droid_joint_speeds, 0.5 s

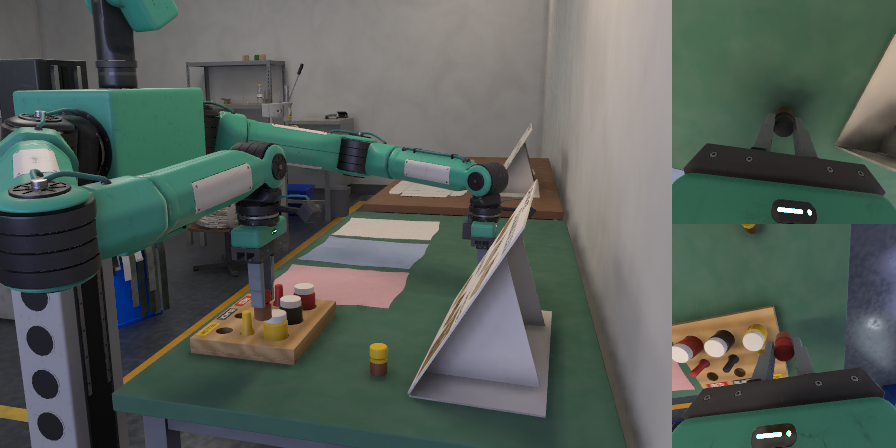R joints 80 51 -82 133 -95 95 -99, 418 -188 921, 1 0 -100, 0 -100 0, 26. L joints 77 35 -81 66 80 -87 30, 731 295 837, -1 0 -100, -1 -100 0, 26. Torso joints 585. Base. Camera 803 -1067 1250, -28 94 -22, 96 28 -2

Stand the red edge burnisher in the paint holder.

[0.03, -0.61, -0.07, 0.06, -0.01, 0.06, 0.67, 0.80, 0.00, 0.00, 0.00, 0.00, 0.00, 0.00, 0.00, 0.80, 0.000, 0.000, 0.000, 0.000]
